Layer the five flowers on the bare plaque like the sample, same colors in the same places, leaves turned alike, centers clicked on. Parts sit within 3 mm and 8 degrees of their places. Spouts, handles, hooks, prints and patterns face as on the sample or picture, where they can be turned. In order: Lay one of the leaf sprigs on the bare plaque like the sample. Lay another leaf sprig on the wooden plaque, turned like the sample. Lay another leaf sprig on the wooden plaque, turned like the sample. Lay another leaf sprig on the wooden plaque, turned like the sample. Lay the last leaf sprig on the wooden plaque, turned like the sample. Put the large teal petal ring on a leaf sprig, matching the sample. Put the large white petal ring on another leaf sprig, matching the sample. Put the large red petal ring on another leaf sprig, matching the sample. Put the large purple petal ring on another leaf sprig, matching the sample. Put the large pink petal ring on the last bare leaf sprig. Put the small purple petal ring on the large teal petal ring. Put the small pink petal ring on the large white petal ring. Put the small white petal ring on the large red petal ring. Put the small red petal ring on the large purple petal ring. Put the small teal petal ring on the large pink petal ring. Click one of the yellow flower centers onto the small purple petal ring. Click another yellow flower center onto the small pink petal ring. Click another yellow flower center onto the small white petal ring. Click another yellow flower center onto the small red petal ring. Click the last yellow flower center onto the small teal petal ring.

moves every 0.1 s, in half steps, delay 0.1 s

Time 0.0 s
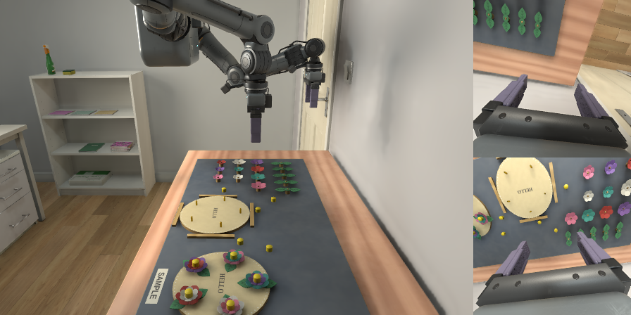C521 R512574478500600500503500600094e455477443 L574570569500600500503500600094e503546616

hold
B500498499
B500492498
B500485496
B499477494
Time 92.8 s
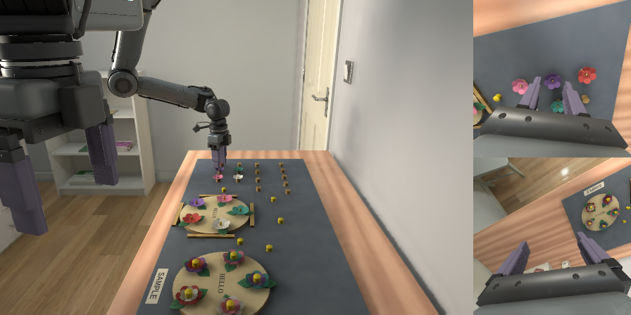C521 R456542324500600500529500596094e391445305 L481621535500600500540500592044e404536521

L499512501
L500516500
L500516500
L500514500
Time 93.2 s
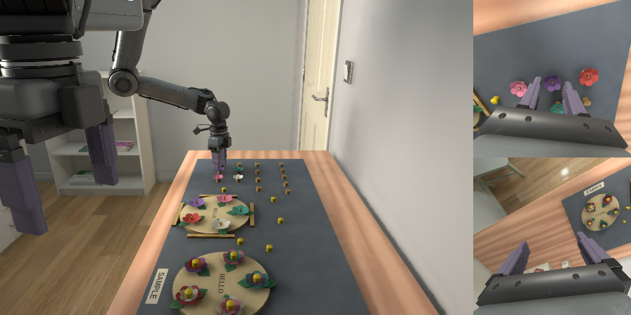C521 R456542324500600500529500596094e391445305 L481623535499600500540500592044e404536523

L500510500
L500506500
hold
hold
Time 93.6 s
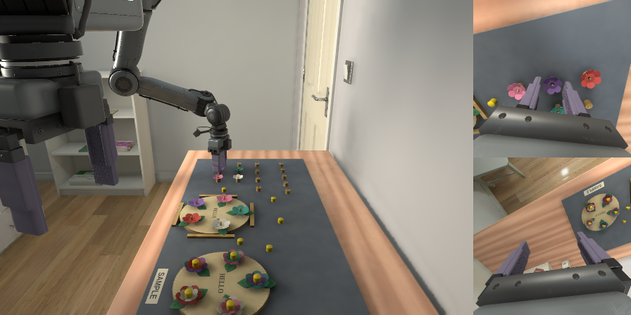C521 R456542324500600500529500596094e391445305 L481625535500600500540500592044e404535524

L500500500501502499491
hold
L499500501500500500500
hold
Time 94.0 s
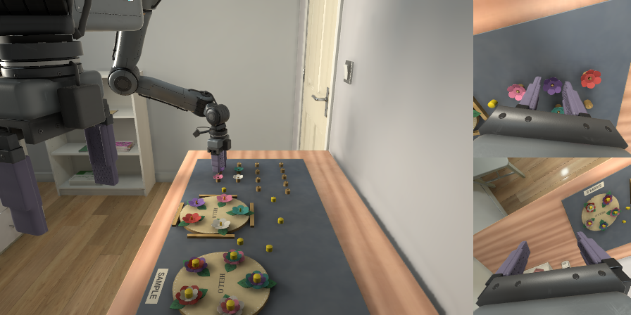C521 R456542324500600500529500596094e391445305 L481625535500600500541500591043e403535525

hold
hold
L500500500
L500496500
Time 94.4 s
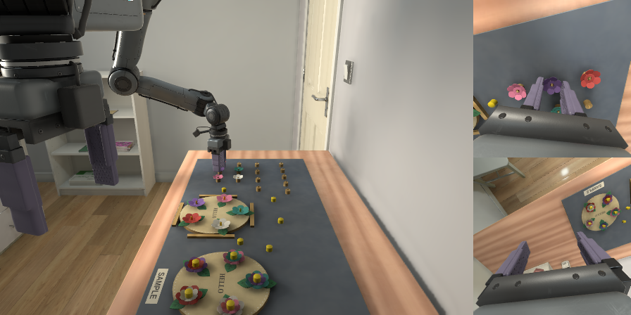C521 R456542324500600500529500596094e391445305 L481625535500600500541500591035e403535525

L500492500
L501484499
L502476496
L503474489500498500500
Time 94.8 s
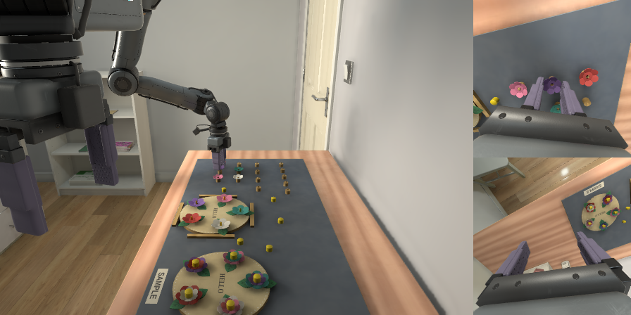C521 R456542324500600500529500596094e391445305 L481622535500600500541500591035e403535524

L505476476500496500500
L511482450500492500500
L519488426500490500500
L523494406500488500500
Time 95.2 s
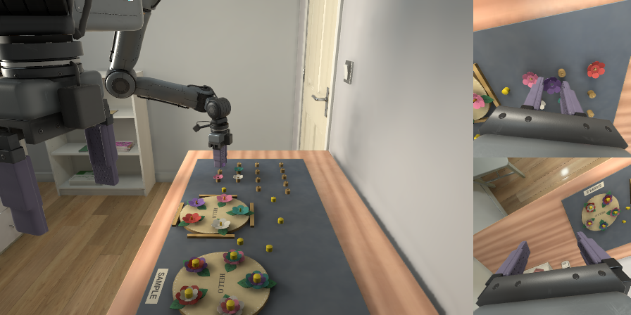C521 R456542324500600500529500596094e391445305 L483618526500600500536500593035e403536518

L526498398500486500500
L525500394500484500500
L527500392500484500500
L527500392500484500500
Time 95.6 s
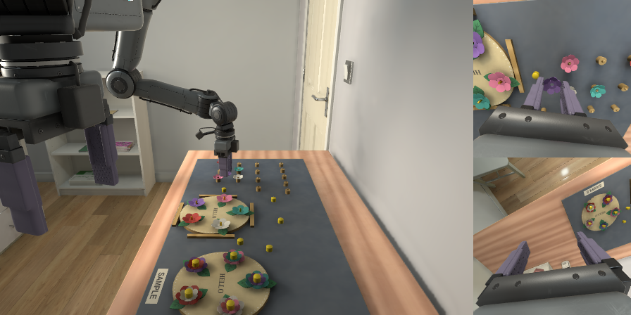C521 R456542324500600500529500596094e391445305 L489617504500600501526500597035e405537519

L527500392499484499500
L527502392499486499500
L525504394499486501500
L523506401499486501500
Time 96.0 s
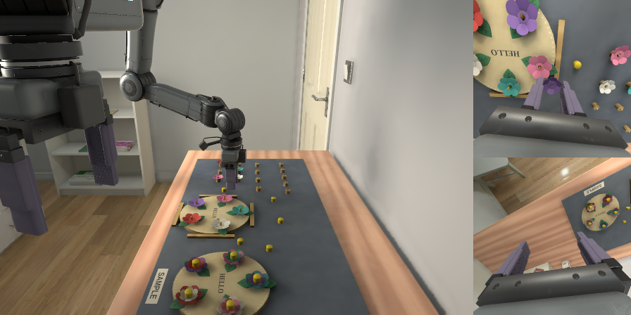C521 R456542324500600500529500596094e391445305 L495618480500600501514499599035e416540521

L522506408499488499500
L519508426499490499500
L516508443500492500500
L508506461500494500500
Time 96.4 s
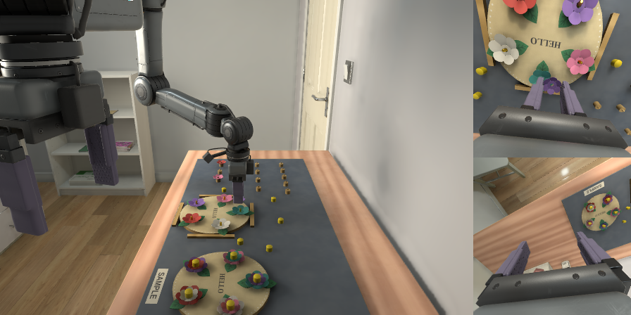C521 R456542324500600500529500596094e391445305 L500619462500600500505500600035e428543516

L505504476
L502502490
hold
hold
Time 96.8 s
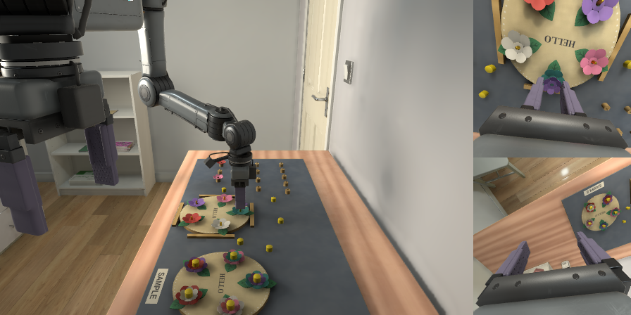C521 R456542324500600500529500596094e391445305 L501620457500600500503500600035e433544513

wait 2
L499504501
L499508501500498500500
L499512501
L500512500
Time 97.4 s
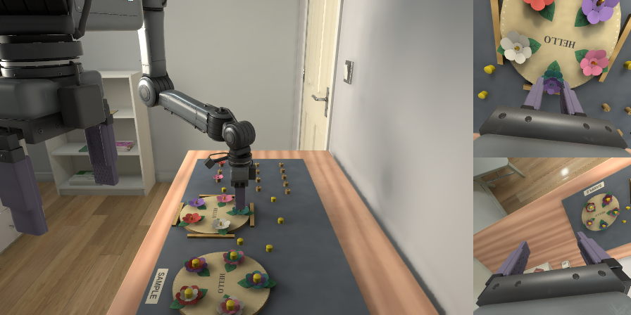C521 R456542324500600500529500596094e391445305 L500621457500600500503500600035e432544513

L500514500
L500514500
L500510500
L500506500500500500509
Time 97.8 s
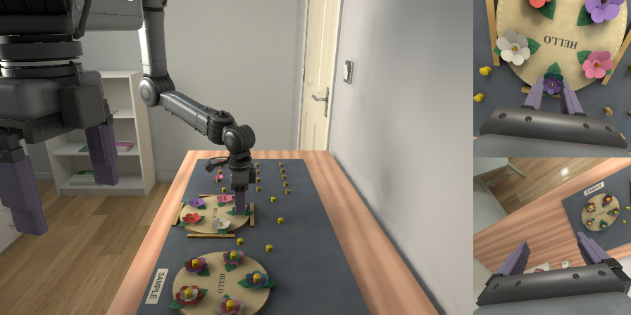C521 R456542324500600500529500596094e391445305 L500624457500600500503500600035e433544513

L500504500
hold
hold
hold
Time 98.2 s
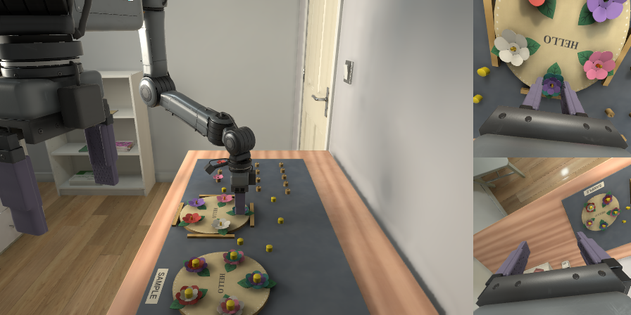C521 R456542324500600500529500596094e391445305 L500625457500600500503500600044e434544513

hold
hold
L500496500
L500492500
L500488500
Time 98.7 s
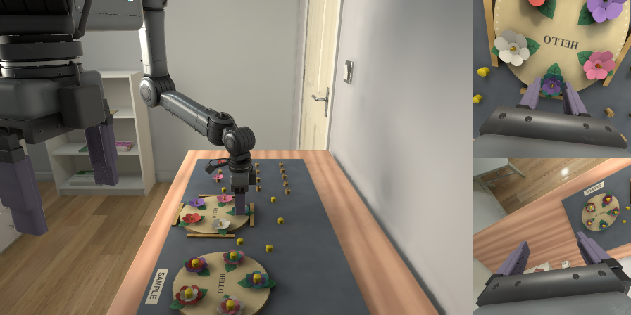C521 R456542324500600500529500596094e391445305 L500625457500600500503500600044e434544513

L499482501
L497480511500502500500
L493482522
L486486545500504500500
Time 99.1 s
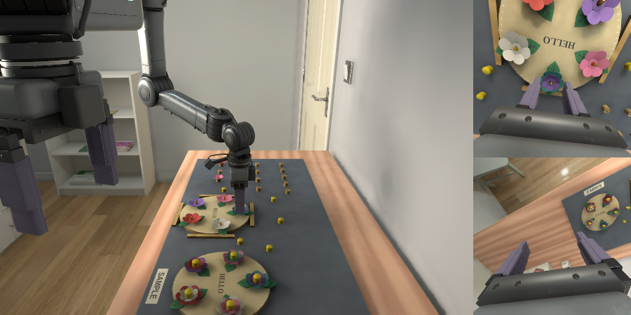C521 R456542324500600500529500596094e391445305 L500621458500600500503500600044e432544513

L478490565500508500500
L472496585500510500500
L469500593500510500500
L467500597500510500500
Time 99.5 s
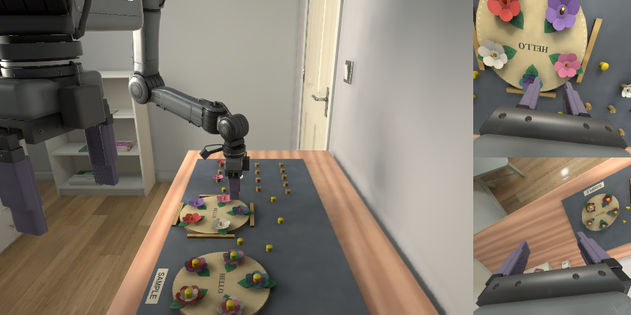C521 R456542324500600500529500596094e391445305 L496619472500600500508500600044e422542519

L470500598500510500500
L470502598500512500500e449482509
L468504596501512501500
L471504591501510501500
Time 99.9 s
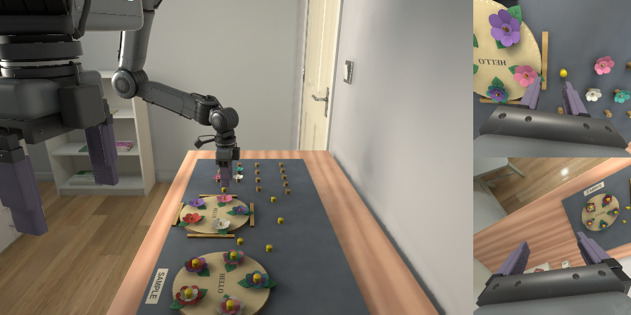C521 R456542324500600500529500596094e391445305 L488619493500600500517500599044e408538522

L475506579500508500500
L477508567500506500500
L483506553500506500500
L488504535
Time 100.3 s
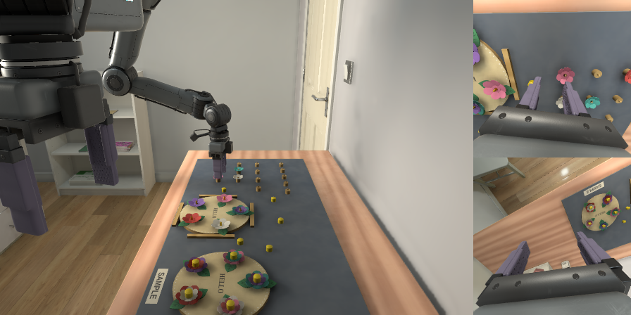C521 R456542324500600500529500596094e391445305 L482620511500600500523500597044e401535521

L493502519
L497502508
hold
hold
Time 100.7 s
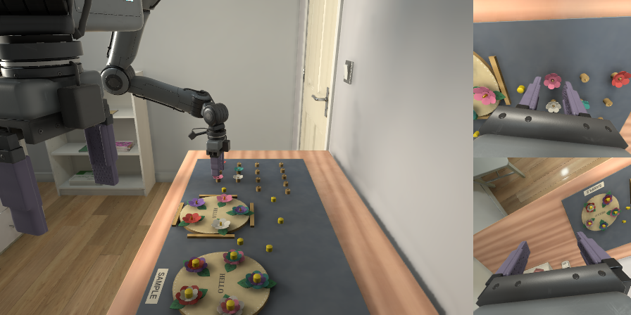C521 R456542324500600500529500596094e391445305 L480621517500600500525500597044e400534521

L500506500500502500500
L500512503
L500516503
L500516500
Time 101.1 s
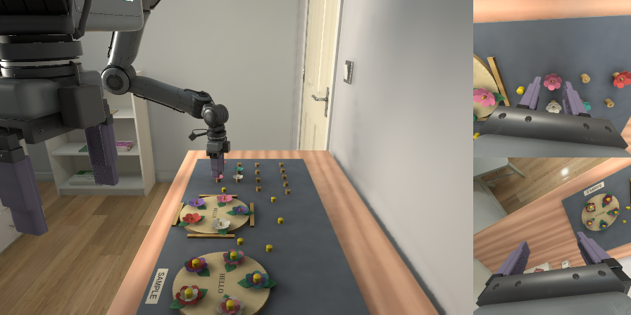C521 R456542324500600500529500596094e391445305 L480622517500600500526500597044e400534523

L500514500
L500510500
hold
hold
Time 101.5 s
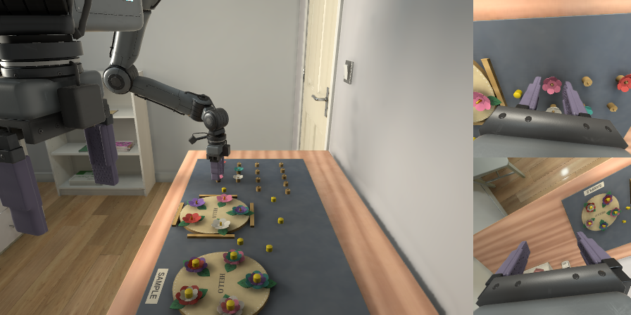C521 R456542324500600500529500596094e391445305 L480625517500600500526500597044e401534525

L500500500500500500491
hold
hold
hold
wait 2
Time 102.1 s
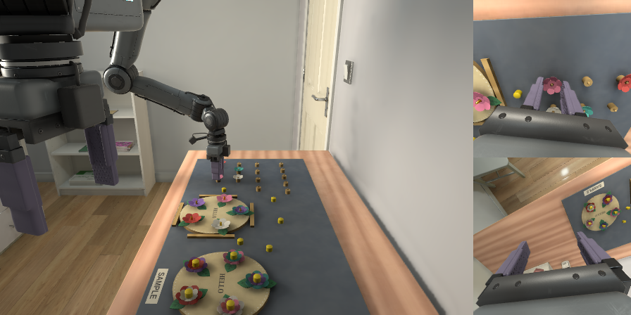C521 R456542324500600500529500596094e391445305 L480625517500600500526500597035e401534525

hold
L500498500
L500492500
L501484499
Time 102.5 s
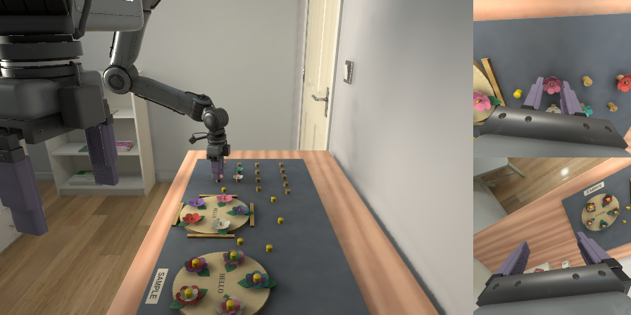C521 R456542324500600500529500596094e391445305 L480625517500600500526500597035e401534525

L500478497
L501474489
L501476475
L504482451
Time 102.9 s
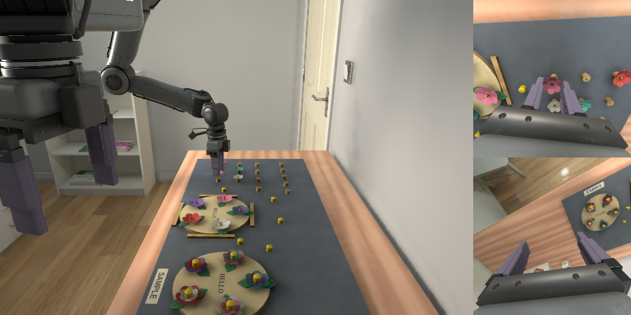C521 R456542324500600500529500596094e391445305 L481620515500600500525500597035e400534521

L504488427
L507494407
L509498397500498500500
L508500393
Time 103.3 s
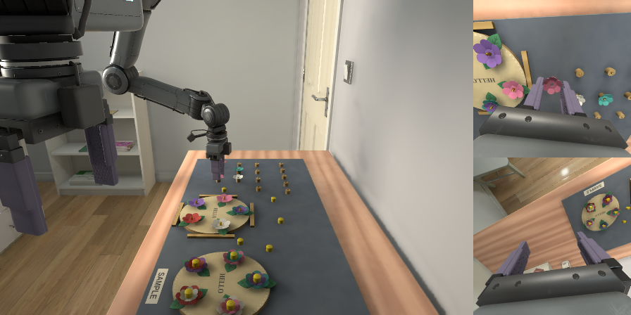C521 R456542324500600500529500596094e391445305 L482617501500600500526500597035e401535523

L505500393
L507500391
L508500393
L508502393
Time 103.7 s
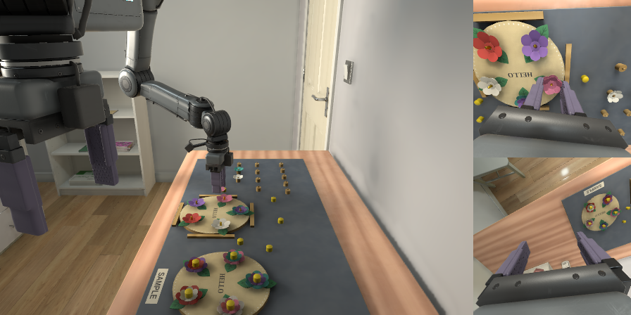C521 R456542324500600500529500596094e391445305 L484617474500600500525500597035e413538527

L508502393500498500500
L508504398
L504508410
L504508427
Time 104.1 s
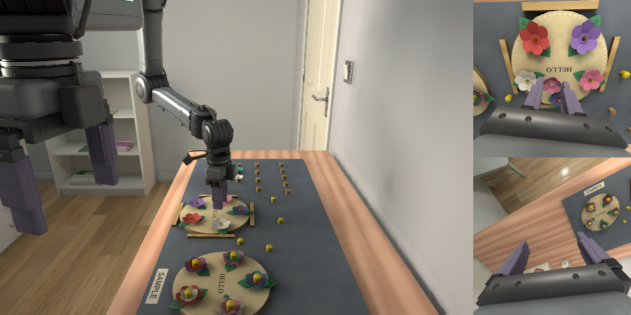C521 R456542324500600500529500596094e391445305 L486618451500600501524499597035e428543520

L504508442
L503506462
L501504477
L499502490
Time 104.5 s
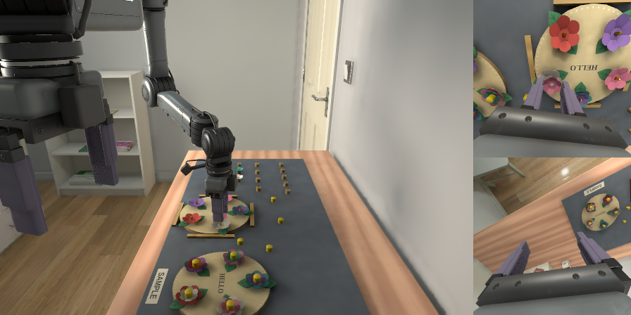C521 R456542324500600500529500596094e391445305 L487620440500600500524500597035e435544512

hold
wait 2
L500502500
L500508500
L500512500
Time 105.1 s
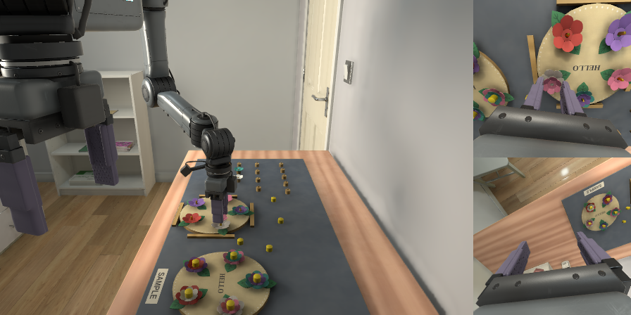C521 R456542324500600500529500596094e391445305 L486620439500600500524500597035e435544511

L500512500
L500512500
L500512500
L500510500
